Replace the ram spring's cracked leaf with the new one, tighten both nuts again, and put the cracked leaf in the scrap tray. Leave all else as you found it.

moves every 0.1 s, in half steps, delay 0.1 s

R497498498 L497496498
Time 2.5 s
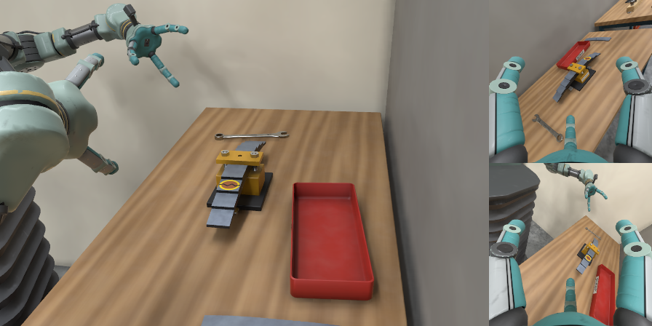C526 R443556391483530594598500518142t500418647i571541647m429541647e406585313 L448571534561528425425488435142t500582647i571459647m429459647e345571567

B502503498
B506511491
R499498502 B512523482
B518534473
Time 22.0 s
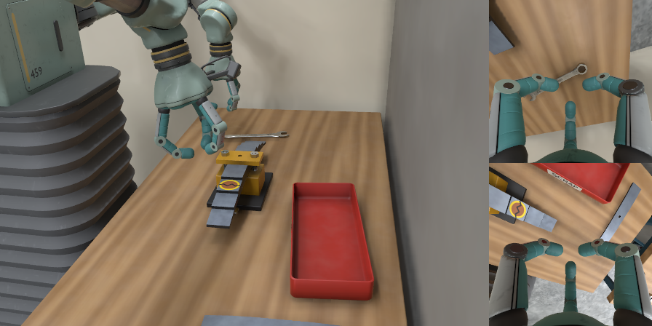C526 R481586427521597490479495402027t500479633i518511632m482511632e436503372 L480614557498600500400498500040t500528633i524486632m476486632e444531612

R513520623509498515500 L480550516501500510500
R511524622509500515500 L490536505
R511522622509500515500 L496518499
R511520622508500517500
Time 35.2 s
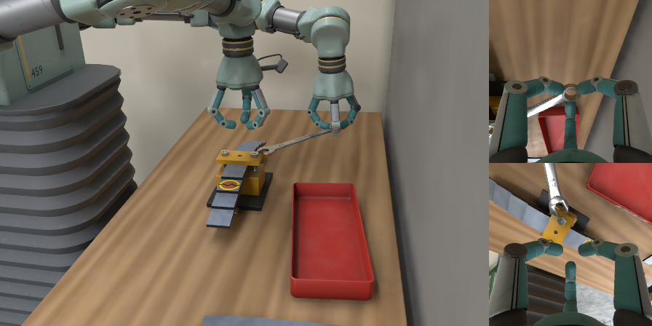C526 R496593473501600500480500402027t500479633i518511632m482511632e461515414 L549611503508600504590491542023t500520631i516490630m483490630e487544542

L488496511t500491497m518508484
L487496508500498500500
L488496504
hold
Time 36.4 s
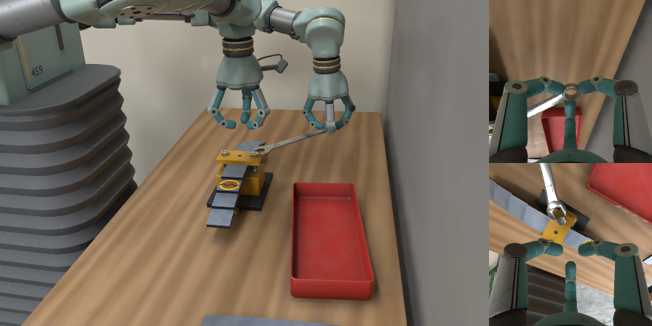C526 R496593473501600500480500402027t500479633i518511632m482511632e461515414 L546611504508600504590491543023t500521632i516491630m484490630e486544546

L487496508499492502500
L488496511499490502500
L488496511500492500500
L487496508500492500500
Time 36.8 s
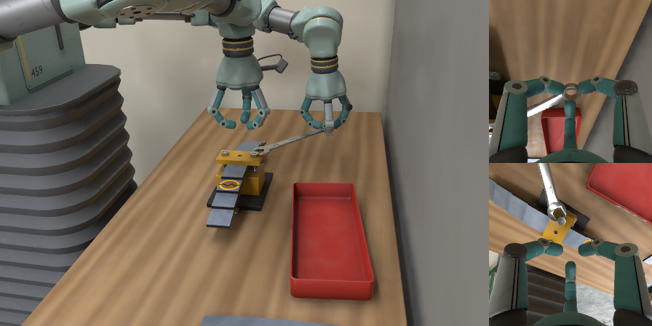C526 R496593473501600500480500402027t500479633i518511632m482511632e461515414 L545611506507600504588492547023t500521632i516491630m484490630e486544548

L486496507500492500500
L486496507500490500500t500490495m517509486
L487496508500490500500
L486496507500492500500
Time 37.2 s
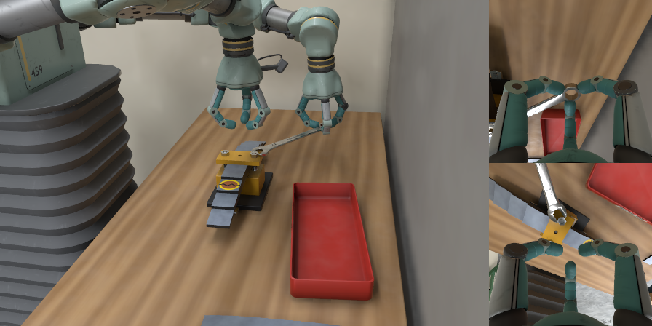C526 R496593473501600500480500402027t500479633i518511632m482511632e461515414 L543611508508600504585491552023t500521632i516491630m484490630e485544551

L485496505500492500500
L486496500
L486496496
L487496491501498503500
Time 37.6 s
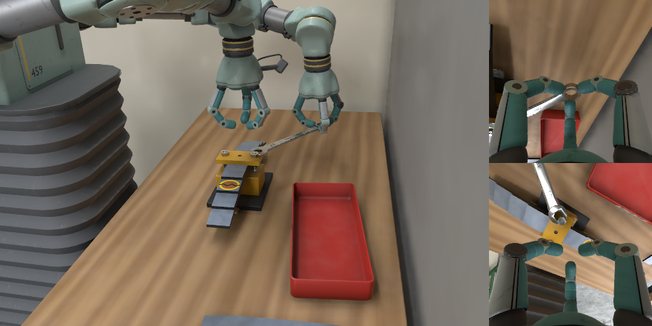C526 R496593473501600500480500402027t500479633i518511632m482511632e461515414 L541611509508600505582491556023t500521632i516491630m484490630e485545554

L488496490
L487496487
L488496490500500500500
hold
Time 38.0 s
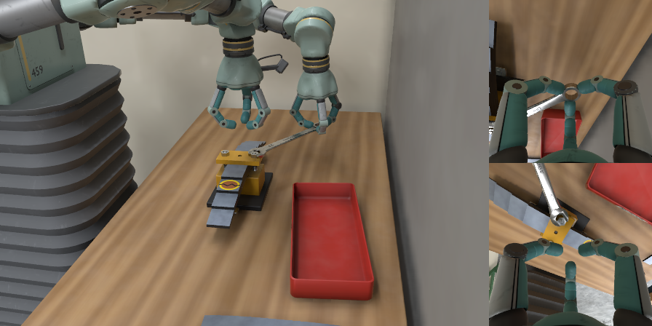C526 R496594473500600500480500402027t500479633i518511632m482511632e461515414 L540611508507600505582492557023t500521632i516491630m484490630e485545553

hold
hold
L490496505500494500500
L484496513500488500500
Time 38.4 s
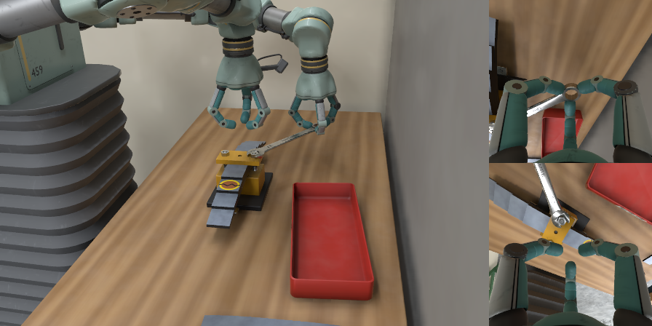C526 R496593473501600500480500402027t500479633i518511632m482511632e461515414 L539611507507600505582491557023t500521632i516491630m484490630e485545553

L477496521500482500500
L473496527499478502500
L465498535499474502500
R494496501 L459498540500472500500t500489494i487506489
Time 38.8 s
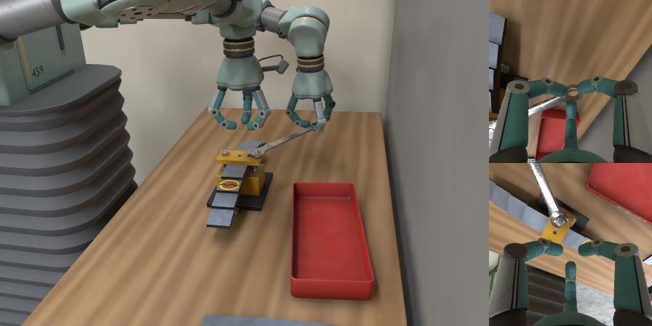C526 R496594472500600500480500402027t500479633i518511632m482511632e461515414 L537611509507600505576491565022t500521632i513492629m481491630e484545557

L453498543502468501500
L446498546502464501500
L443498544501460503500
L440498540501460503500
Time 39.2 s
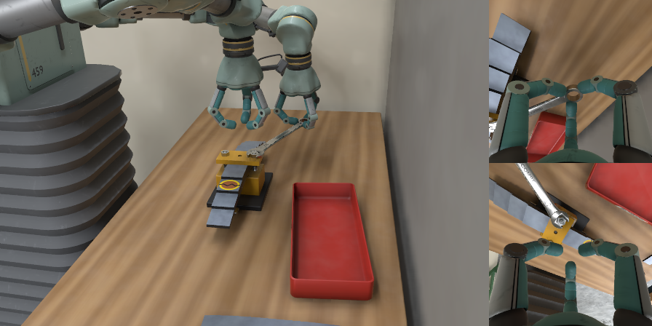C526 R496593473501600500480500402027t500479633i518511632m482511632e461515414 L530611516506600507562491578022t500521632i513492629m481491630e481545566

L441496536501460503500
L445498529502464501500
L454498523502470501500
L466498516500478500500
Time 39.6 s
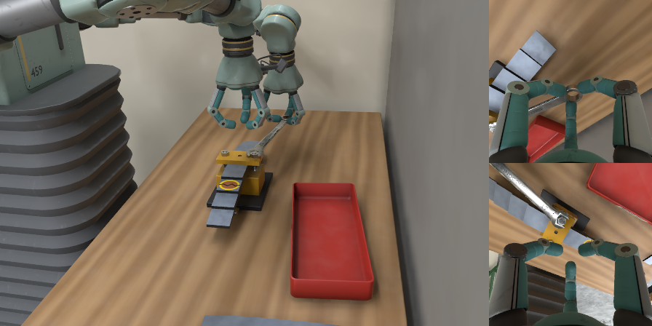C526 R496593473501600500480500402027t500479633i518511632m482511632e461515414 L520611522504600508542491591022t500520632i513491629m481490630e477547574

L478496507i488506490m519509486
hold
hold
L498496499502500501500
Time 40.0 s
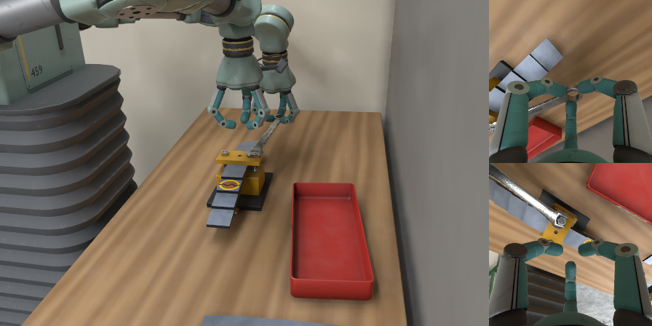C526 R496593473500600500480500402027t500479633i518511632m482511632e461515414 L517611524503600508535492593022t500520632i513491629m481490630e476547578

hold
hold
L497496505
L498498511
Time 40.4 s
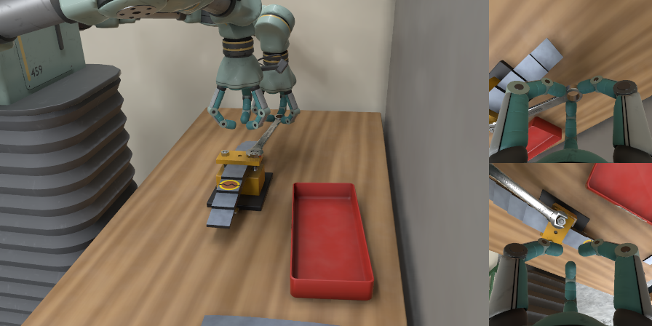C526 R496593473501600500480500402027t500479633i518511632m482511632e461515414 L517611524502600508534491593022t500520632i513491629m481490630e476547577

L498498518t500490493i488506491
L499496521
L499494521
L499490516
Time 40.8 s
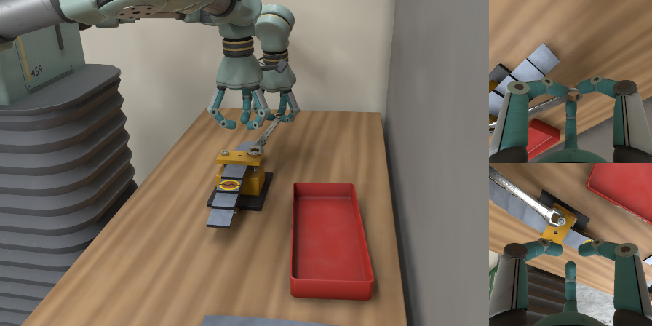C526 R496593473501600500480500402027t500479633i518511632m482511632e461515414 L517611527502600508534491594022t500520632i513491629m481490630e475547579

L498484511
L498478506
L498470503
L497464501
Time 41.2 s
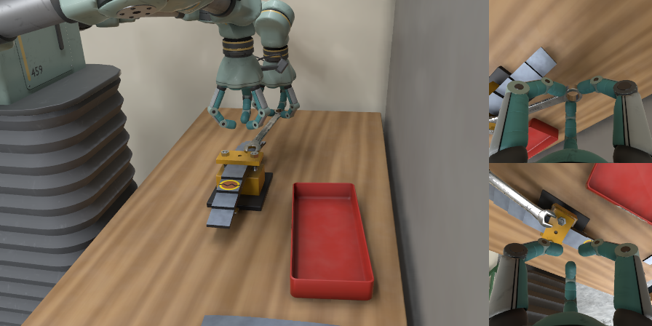C526 R496593473501600500480500402027t500479633i518511632m482511632e461515414 L517609529503600508535491593022t500520632i514492629m482490630e474546581

L497458498i488506491m519510485
L497454498
L497450498i487506490m519511484
L497452498
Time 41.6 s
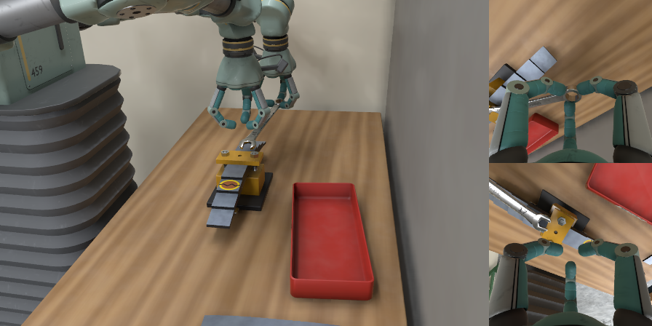C526 R496593473501600500480500402027t500479633i518511632m482511632e461515414 L517602529503600509535491593022t500519630i514492630m483489630e474542581

L497466498
hold
hold
L498496499
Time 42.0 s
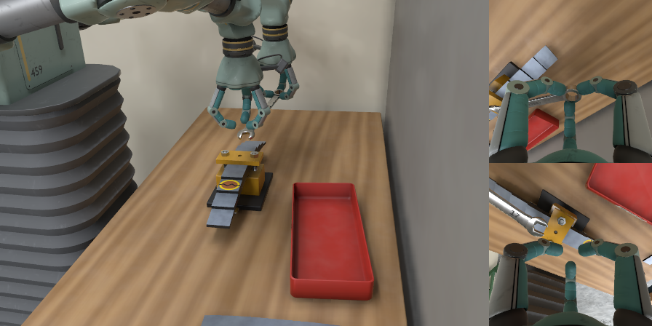C526 R496593473501600500480500402027t500479633i518511632m482511632e461515414 L517597529503600509535491593022t500519630i514492630m483488630e474539581

Lt500491496i486505490m519513483
L496496499
L489494502498502499500
L479494510
L468492520498504499500
L458494528498506499500
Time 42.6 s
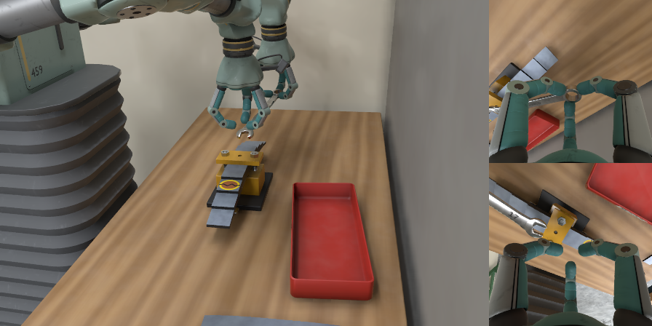C526 R496594473501600500480500402027t500479633i518511632m482511632e461515414 L516597530503600508535491593022t500519630i514492630m483489630e473539583

L447494534497510501500
L435496541499510502500
L425498549499512502500
L418506552500512500500i487504490
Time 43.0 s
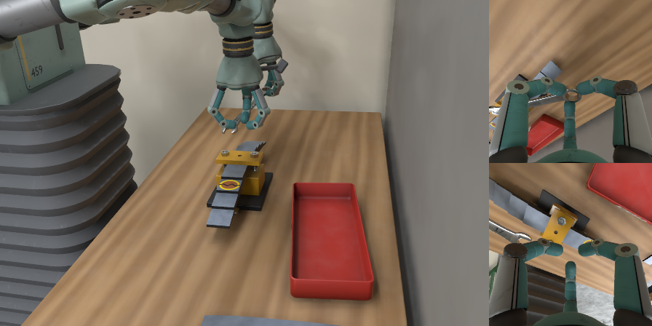C526 R496593473501600500480500402027t500479633i518511632m482511632e461515414 L508596536504600507540492591022t500519630i514492630m483489630e468539591

L422526550498512499500
L431548543498510499500
L448576533500508500500
L463596524499506502500
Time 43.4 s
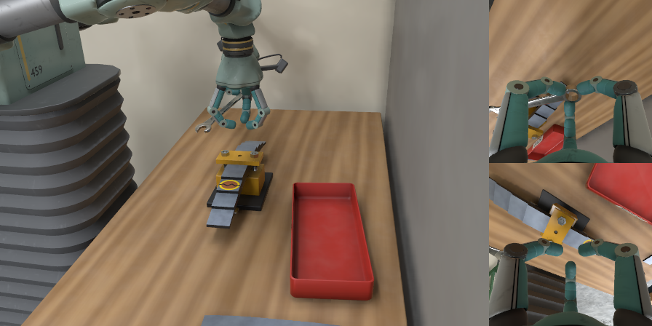C526 R496593473501600500480500402027t500479633i518511632m482511632e461515414 L494601545505600507546492588022t500519630i514492630m483489630e457541602

L477602514499504502500i486503491m518514483
L485596509
L489584502500502500500
L493572500
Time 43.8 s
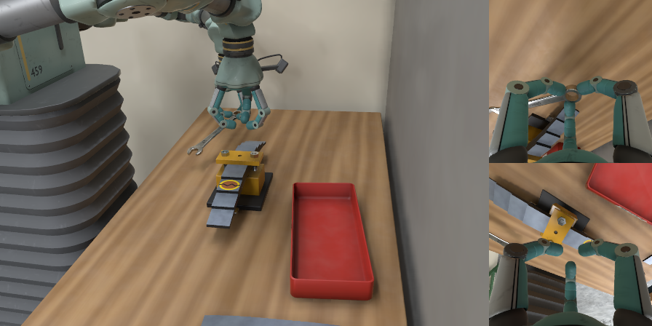C526 R496594473500600500480500402027t500479633i518511632m482511632e461515414 L490619549505600506549492587022t500519630i514491630m483489630e453549605

L497558498
L497544498
L498530499
L498518499
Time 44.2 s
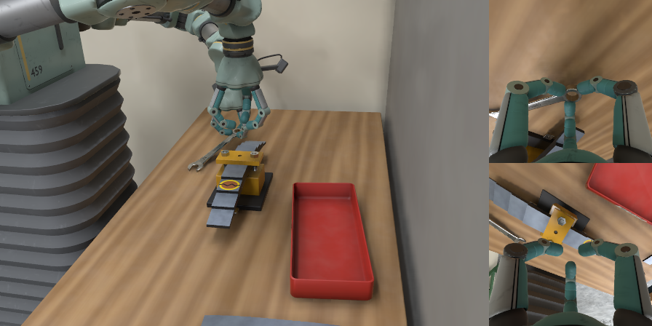C526 R496593473501600500480500402027t500479633i518511632m482511632e461515414 L489631549505600507549492587022t500520631i514491630m483489630e453554604

Li488503492m519514482
L497500498m518513483
hold
L497498498501500498500
Li489503493m517513484
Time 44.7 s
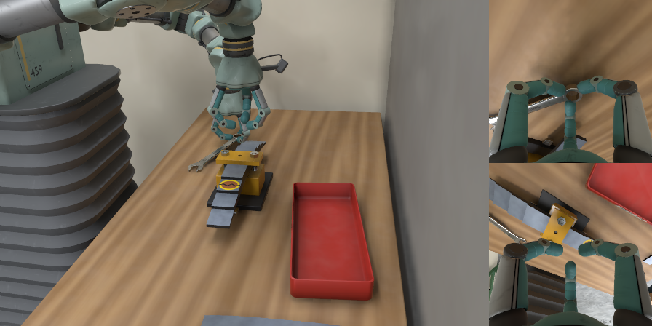C526 R496593473501600500480500402027t500479633i518511632m482511632e461515414 L489633549505600506549492587022t500520632i514491629m483489630e453556604

L498496499
L498496499
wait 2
L501496498
hold
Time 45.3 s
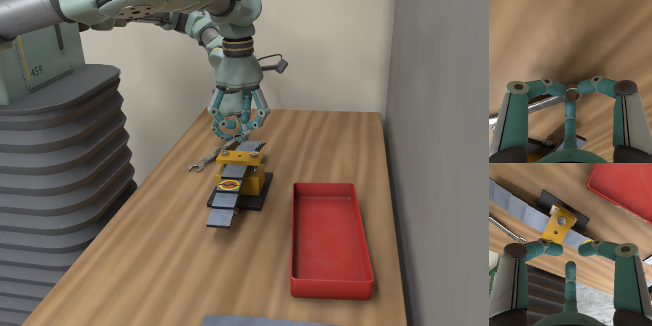C526 R496593473501600500480500402027t500479633i518511632m482511632e461515414 L489633549505600506549492587022t500520632i514491629m483490630e453556604

Lt499490494i490503494m518513483
hold
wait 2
L497500498
L497504498
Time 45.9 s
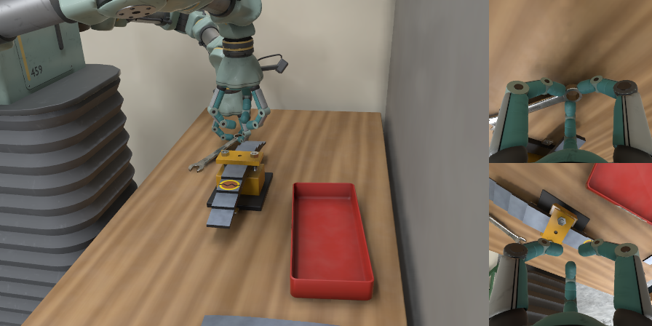C526 R496593473501600500480500402027t500479633i518511632m482511632e461515414 L490633549505600506549492587022t500520632i514491629m483490630e453556604

L497506498
L498506499m517513484
L498506499
L498506499t499489493i490502495
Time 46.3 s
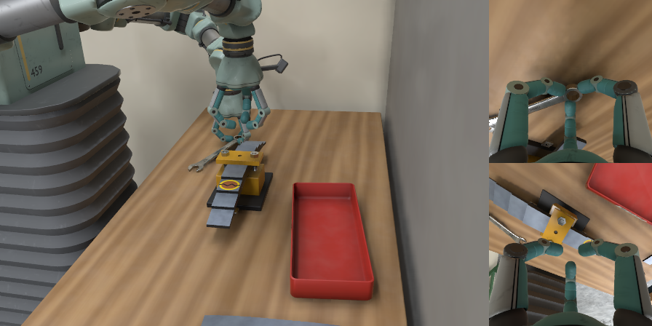C526 R496593473501600500480500402027t500479633i518511632m482511632e461515414 L489635549505600506549492587022t500521632i514491629m483490630e453556603

L497506501
L497506501t499489492i491502495m516513485
L497506501t499489492m516512486
L498506499
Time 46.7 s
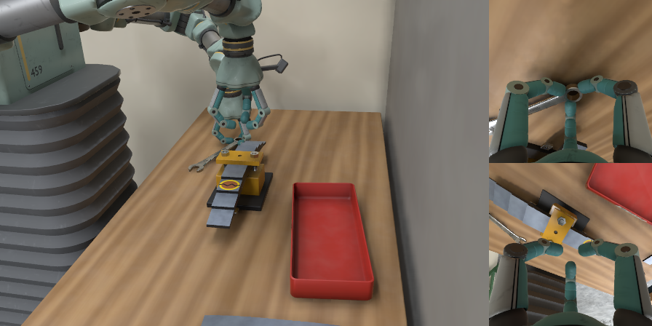C526 R496593473501600500480500402027t500479633i518511632m482511632e461515414 L489636549505600506549492587023t500521633i514491629m482490629e453557603

L498508499
L498496499
hold
hold
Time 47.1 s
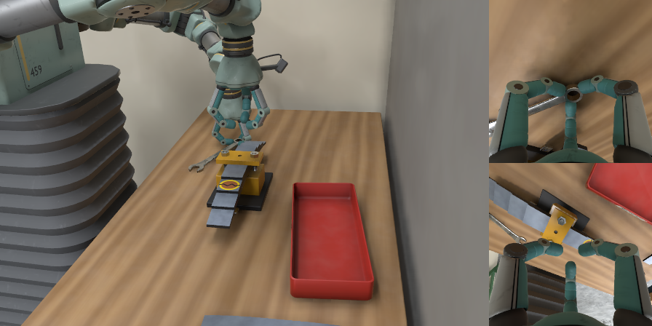C526 R496593473501600500480500402027t500479633i518511632m482511632e461515414 L489637549505600506549492587023t500521632i514491629m482490629e453558603

Lt499488491i491501496m517512486
L497496498
hold
Lt499489493i493501497m514511489
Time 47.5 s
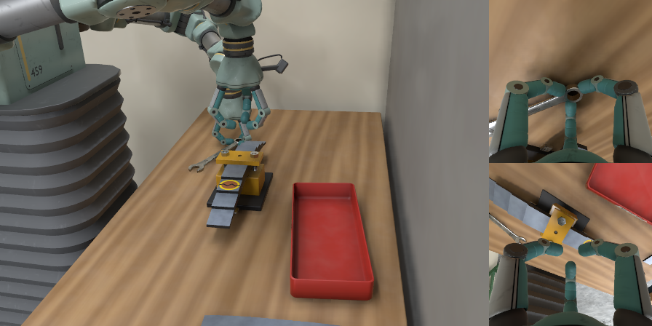C526 R496594473500600500480500402027t500479633i518511632m482511632e461515414 L489637549505600506549492587023t500521632i514491629m482490629e453557603

Lt500495497i497501499m507505496
Lt500501500i501500500m500500501
Lt500502500i502499500m499499500
Lt500503500i503498500m497499500
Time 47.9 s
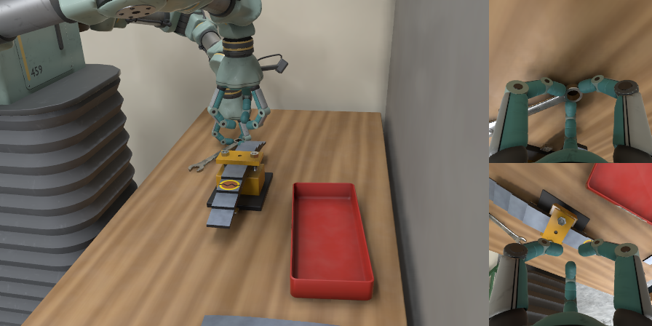C526 R496593473501600500480500402027t500479633i518511632m482511632e461515414 L489637549505600506549492587024t500522633i515492629m482490630e453557603

Lt500504500i504497501m496498500
Lt500506500i506496501m494497501
Lt500504499i506497502m496497502
Li505497502
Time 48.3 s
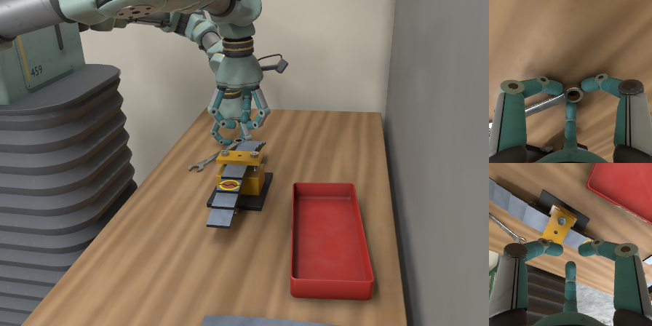C526 R496593473501600500480500402027t500479633i518511632m482511632e461515414 L489637549505600507549492587035t500528633i520488630m477488630e453557603

Li503498502m500499502
Lt500499500i503498502m499499502
Lt500499501i503499503
Li503499503m499499502
Li503498503
Li504498503m499499502
hold
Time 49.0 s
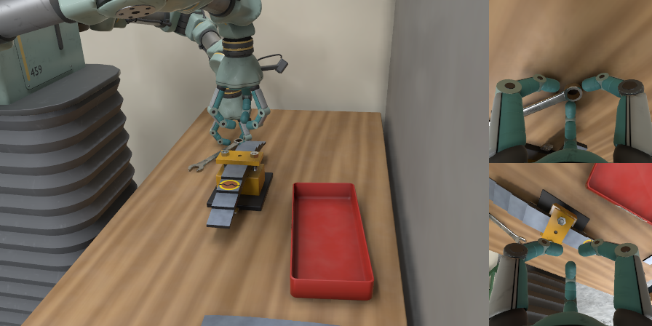C526 R496593473501600500480500402027t500479633i518511632m482511632e461515414 L490636549505600506549492587038t500528633i523487632m477486633e453557603

hold
L496486499i504498502m498499501
L496472499502504501500i505498502
L497464501502512501500i503498501
L498464499502518501500i499500499m500500499
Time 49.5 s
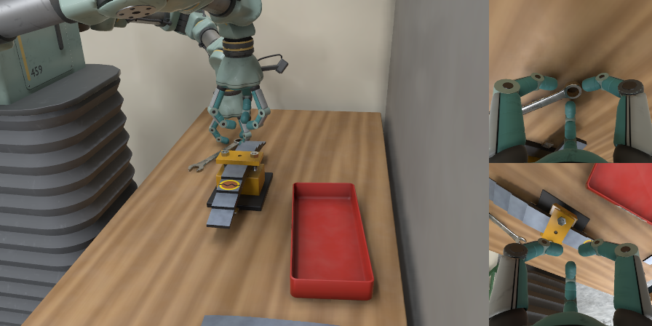C526 R496594473500600500480500402027t500479633i518511632m482511632e461515414 L489634549505600507550492586042t500528633i527485634m475486633e453556604

L498472499502518501500i498501499
L497480498502512501500i498501499
hold
L498494499500502500500
